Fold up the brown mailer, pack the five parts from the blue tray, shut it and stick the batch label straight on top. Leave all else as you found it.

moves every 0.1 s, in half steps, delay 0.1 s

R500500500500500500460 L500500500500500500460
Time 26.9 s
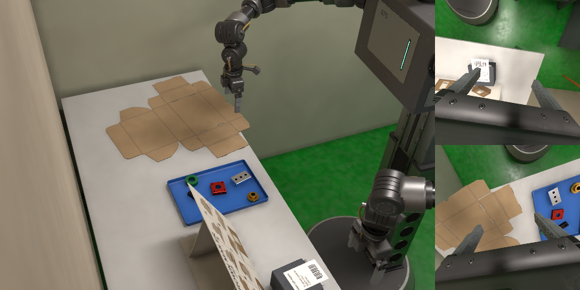C542 R516783628500600500530500405110e542700680 L601774444500600500530500405110e655687426

R500496490500480502460e493482495 L493496515498514502460
R497488473499450504460e481454484 L481492537497536504460e475488503
R496482458499426508460e473430472 L471486556495554505500e457478504
R494480454499416508460e475430469 L466484561495560507460e451470503
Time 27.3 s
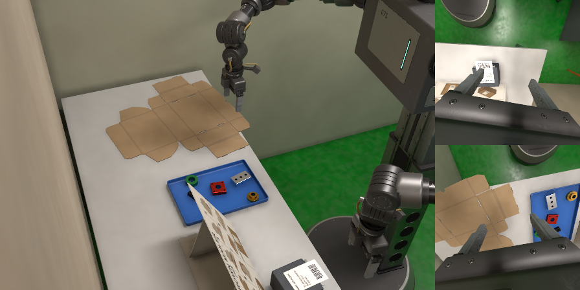C542 R516782625498600499548500412086e540697678 L599773448498600499516499401089e653687426

R496480457497414507460e482448474 L466484563495560507460e444470508
R498480457497414507460 L470486564495560507460e445470510
R498480457497416507460 L470484564495560507460
R496480455499416508460 L469484565495560507462
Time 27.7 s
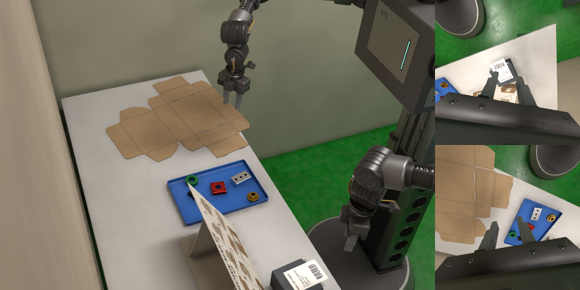C542 R515779616494600495587503451033e537686673 L593771459493600496477495403031e643681427

R494480454499416508500 L467484565495560507500e441482520
R496480455499416508500 L466486563495560507500e441478520
R496480455497414507500 L466486561493560505500
R496480455496414509500 L468486563493560505500
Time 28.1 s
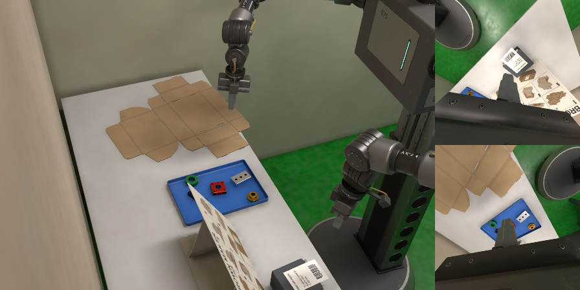C542 R514775608493599491600507504000e535683669 L586768471487599497441490420000e633678430

R496480455496414509500 L470484564489560502500e427484531
R496480455498414510500 L470484564486558497500e405462551
R494480454500416510500 L468484561481556492500e387444570
R494482456503418515500 L466486561478556490500e385444582
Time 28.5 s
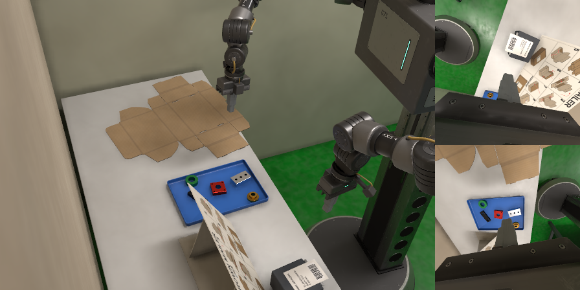C542 R514771599494599485581513557000e533680664 L581765483485599494415484449000e619674436

R494482456502418521500 L468486561478556490500e391444593
R496480457504416523500 L468486561478556490500e400454599
R498480457504418523500 L470484562478556490500e412462600
R498478455506418523500 L470484562478556490500e421460605
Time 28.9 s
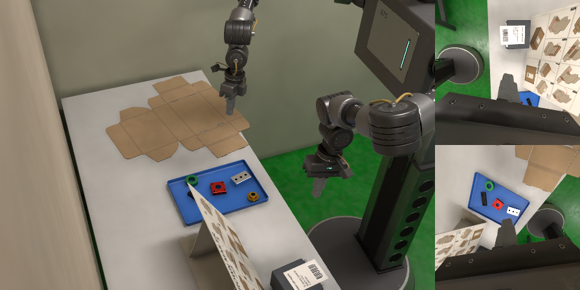C542 R513768591490598483538519591000e532675658 L574762495488598485402486485000e598664453

R498480455504418523500 L470484562479556492500e430458613
R497480453504418523500 L469486559477554492500e439464611
R496480455504418523500 L470486562478556490500e447476608
R496480455504418523500 L470486562478556490500e456468614
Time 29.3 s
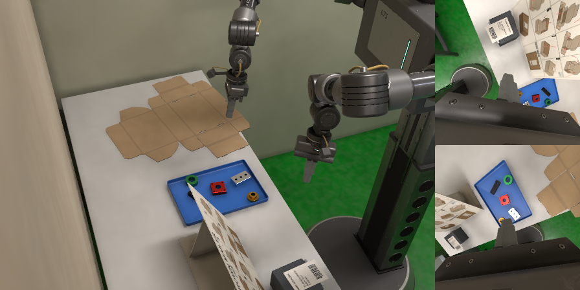C542 R512764582485597479483518597000e532671652 L568759506487596475403493523000e584657474

R496480455504418523500 L477488549483544493500e470466594
R496480455504418523500
R496478455506418523500 L497498507
R497480453506416523500
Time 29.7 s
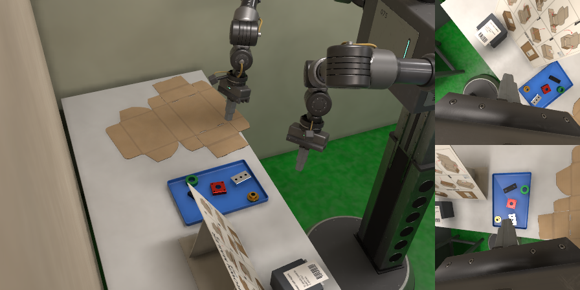C542 R511760574483595474434509574000e531667646 L564758514484594469411500546000e577652491

R497484461503436519500 L501500496
R497492481500466508500
R498498498500490502500
hold
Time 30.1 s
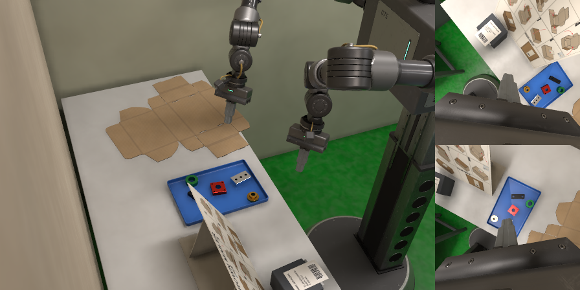C542 R511758567484594470411500546000e532664643 L564758513484594470411500546000e577652491

hold
B500500499
B500500494
B500500485
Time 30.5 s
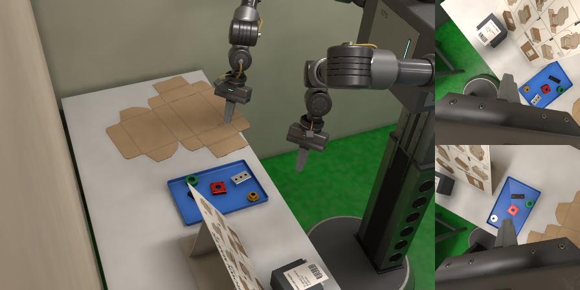C542 R511758568484594470411500546000e532664643 L564758514484594470411500546000e577652491

B500500473
L499500506 B500500463
R501500506 B500500453
R501500506 B500500444
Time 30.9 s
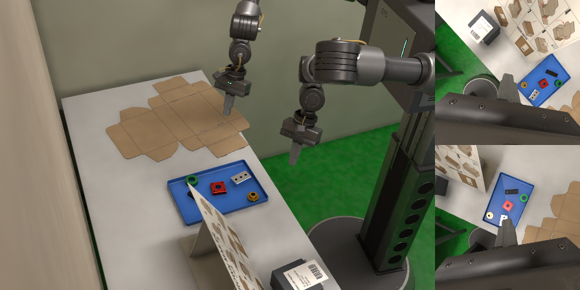C542 R510758581482594471416500554000e536664652 L558758522482594471415500553000e571652497

L500498502500502500500 B500500436
B500500430
L500498502 B500500425
R500498502 B500500421
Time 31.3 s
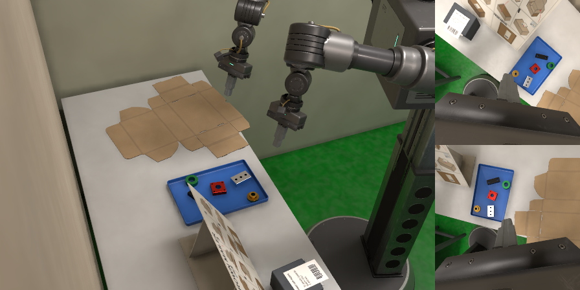C542 R511758610477594475427500569000e550664673 L548758543476594475428500569000e557652514

B500500418
B500500417
B500500416
B500500419
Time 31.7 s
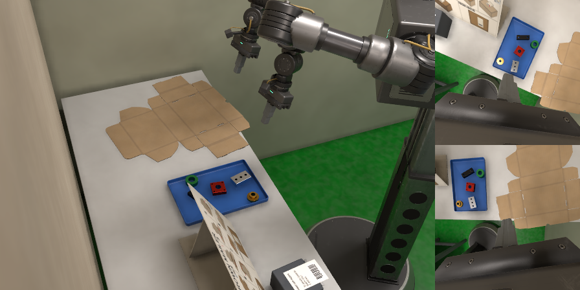C542 R521758645471594481446500584000e573664697 L541758572471594482446500584000e543652541

L502500499 B500500421
B500500426
R502500499 B500500432
B500500439
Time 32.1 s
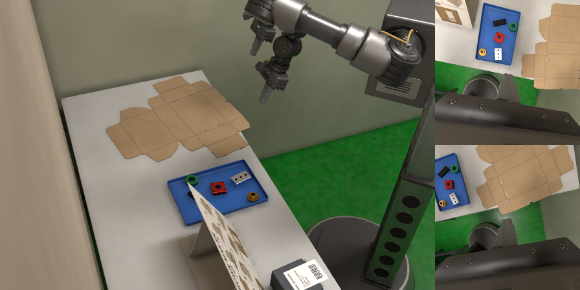C542 R538758675468594488466500594000e601664715 L541758599468594488466500594000e535652570

R501500497 B500500447
L499500496 B500500456
B500500466
R497500497 B500500476
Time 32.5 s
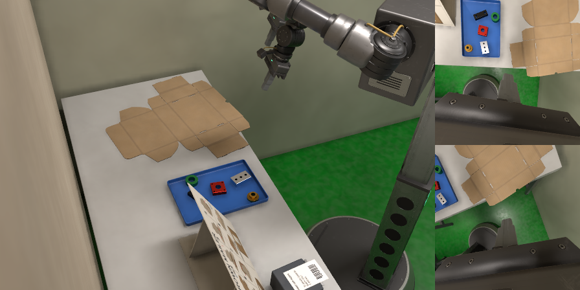C542 R552758692466594493480500598000e622664723 L544758617466594493480500598000e534652590

R497500497 L497500497 B500500487
R496500496 L499500496 B503500496
B511500500
B522500501
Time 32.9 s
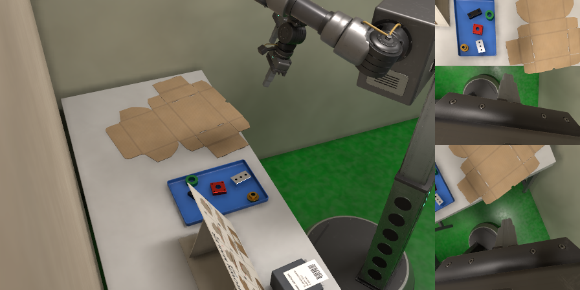C542 R555757696466594494483500599000e628664725 L545757621466594494483500599000e534652596

B534500501
B545500500
B553500500
B559500500
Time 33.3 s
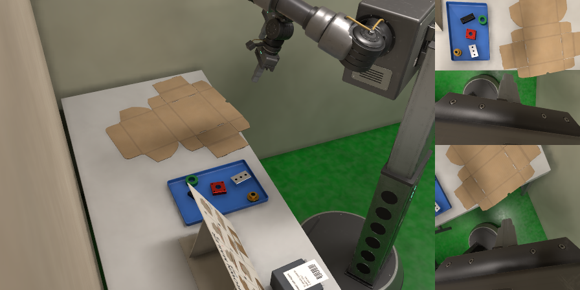C542 R543757704466594494483500599000e617664732 L533757629466594495483500599000e524652603

B562500500
B564500500
B562500500
B557500500
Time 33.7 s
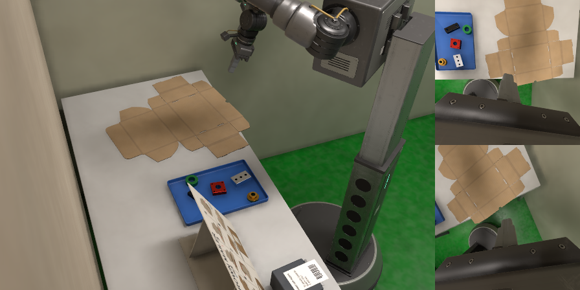C542 R521758719466594494483500599000e596664747 L511758644466594494483500599000e503652618

B551500499
L501498499 B542500499
B532500500
B520500500
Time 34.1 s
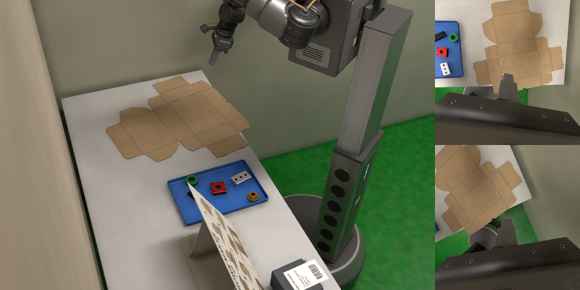C542 R504758732467594494483501599000e579664759 L494758656467594494484500599000e485652630

B508500501
B501500510
B499500525
R500496494 L502498496500498500500 B500500543
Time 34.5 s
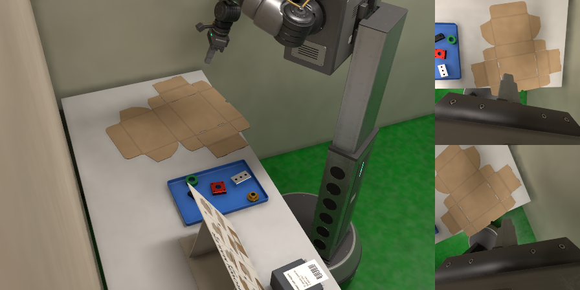C542 R501758731466594493481500598000e573664762 L491758656466594494482500598000e481652632

R493500495 B500500557
L492504496 B500500566
R495502496 B500500571
B500500571
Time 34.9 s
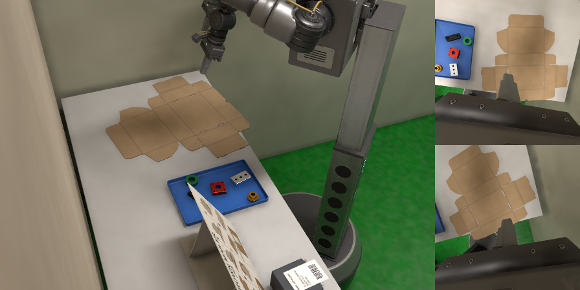C542 R483758711468594488465500594000e553664755 L487758636468594488465500594000e481652613

L505496497 B500500566
B500500556
B500500543
L500502504 B500500527
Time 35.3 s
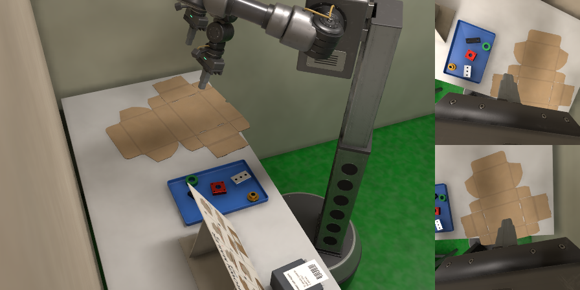C542 R470757687471594483449500586000e529664741 L488757613471594483449500586000e486652588

R500500506
L500500506
L502498506
hold
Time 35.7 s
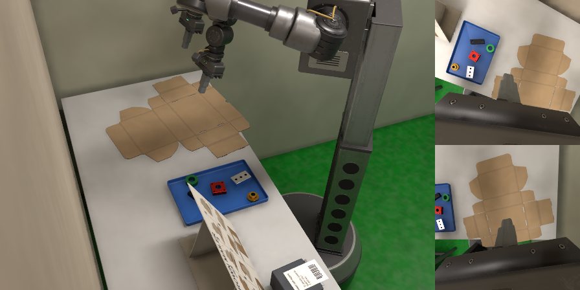C542 R468758683471594482446500584000e524664738 L488758609471594481446500584000e488652583

hold
hold
L499500498
hold
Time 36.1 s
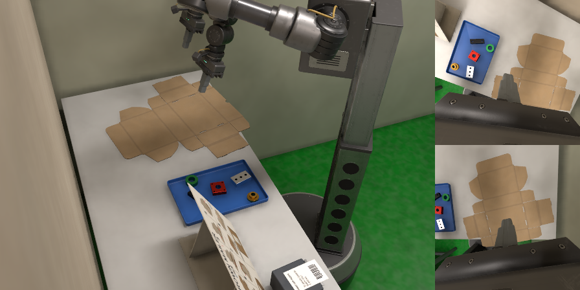C542 R468758683471594481446500584000e524664738 L488758610471594481446500584000e488652583

hold
hold
hold
hold
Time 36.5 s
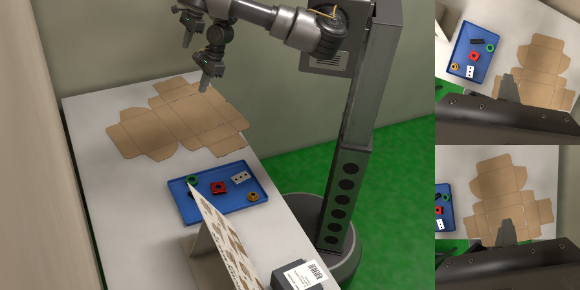C542 R468758683471594481446500584000e524664738 L488758610471594481446500584000e488652583

R499504498 L499504498
R500510500e500512500 L500512500e500512500
R500522500e500522500 L500522500e500522500
R501534502e500534500 L501534502e500534500
